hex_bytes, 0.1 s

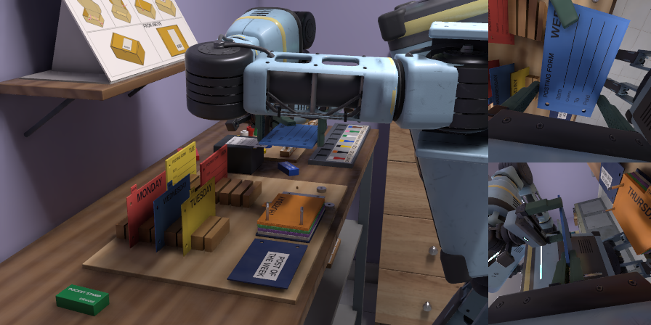R 97 308 1206, 38 0 -92, 0 100 -1, 4. L 91 303 1091, 0 100 0, 95 0 -31, 110. Base. Camera 1357, 0 31 95, 100 0 0

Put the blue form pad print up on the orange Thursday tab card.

800800800800800800FFF8008007FC800800800260800800800
